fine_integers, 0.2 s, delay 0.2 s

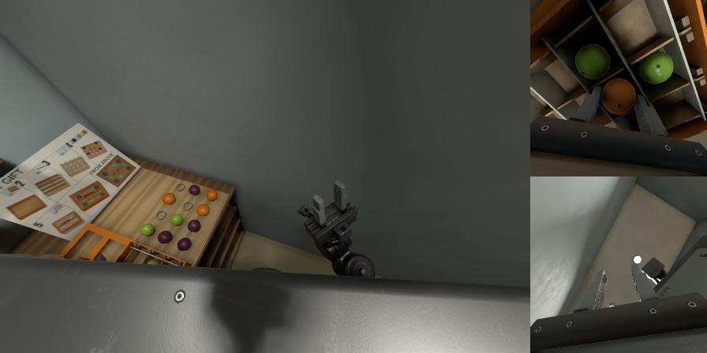R 285 -109 482, 18 30 94, -56 82 -15, 40. L 119 448 71, -1 0 -100, 49 -87 0, 53. Base. Camera 121 4 781, 56 3 -83, 5 -100 0
28535,-10895,48166,-2415,2628,5692,4028,11875,44756,7116,-30362,-8039,120,5271,0,0,0

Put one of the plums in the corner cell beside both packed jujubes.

28558,-10906,48163,-2414,2630,5692,4028,14645,44084,10985,-30363,-8038,150,6771,4,5,-1
